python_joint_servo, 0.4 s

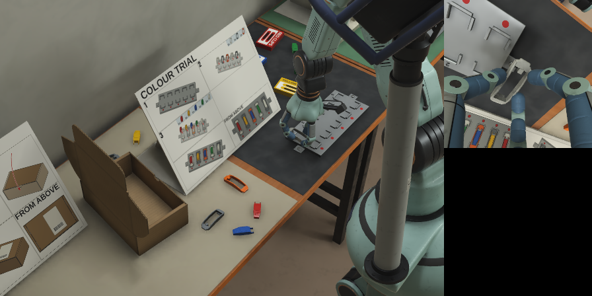R joints 16 23 136 13 13 -119, 312 -90 866, 3 1 -100, -1 100 1, 28, tips 0 -24 146, 18 11 146, -18 11 146. Torso joints 289. Base. Camera -333 1053 2131, 44 -55 -71, -78 -63 0
arm.servo_j([0.275, 0.397, 2.380, 0.222, 0.225, -2.069])
arm.gripper.move(0.028)
arm.move_thumb(0.000, -0.024, 0.146)
arm.move_index(0.018, 0.011, 0.146)
arm.move_middle(-0.018, 0.011, 0.146)
torso.move(0.289)
base.move(0.000, 0.000, 0.000)

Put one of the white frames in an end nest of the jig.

arm.servo_j([0.361, 0.480, 2.356, 0.352, 0.168, -2.289])
arm.gripper.move(0.013)
arm.move_thumb(0.000, -0.017, 0.144)
arm.move_index(0.017, 0.007, 0.145)
arm.move_middle(-0.019, 0.006, 0.145)
